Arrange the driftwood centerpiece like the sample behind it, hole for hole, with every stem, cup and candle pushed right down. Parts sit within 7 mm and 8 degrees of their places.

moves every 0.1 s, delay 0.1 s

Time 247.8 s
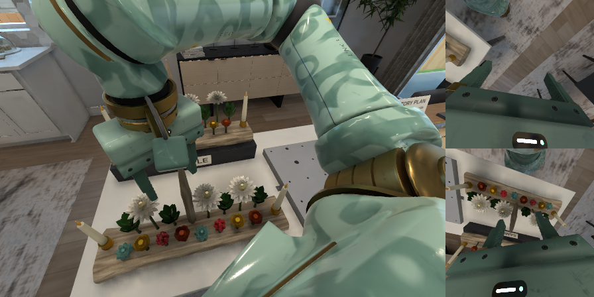C544 R481560290500600502427501431064e529511342 L376576208500600500428500431110e395539140 E457544

hold
R500501499
hold
hold
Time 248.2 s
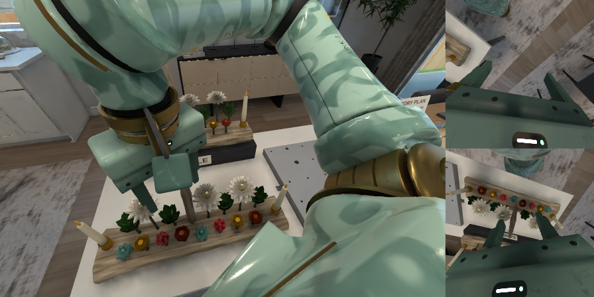C544 R482560288500600501427501431064e529511341 L376576208500600500428500431110e395539140 E457544

hold
hold
hold
hold
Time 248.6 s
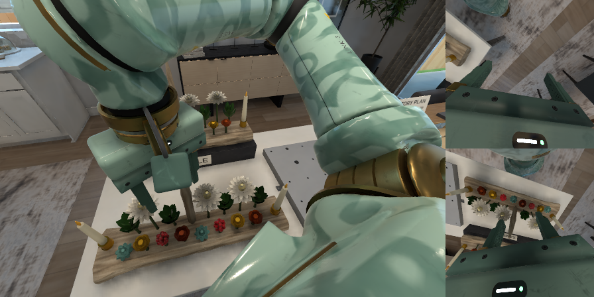C544 R482560288500600501427501431064e529511341 L376576208500600500428500431110e395539140 E457544

hold
hold
hold
hold
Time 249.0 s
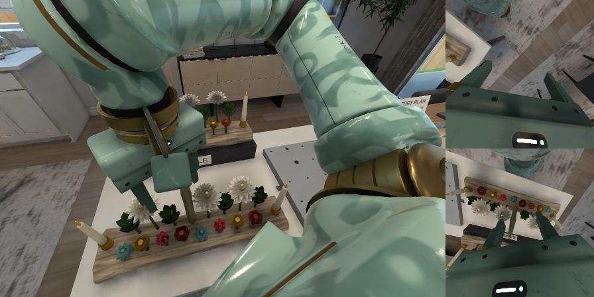C544 R482560288500600501427501431064e529511341 L376576208500600500428500431110e395539140 E457544

done
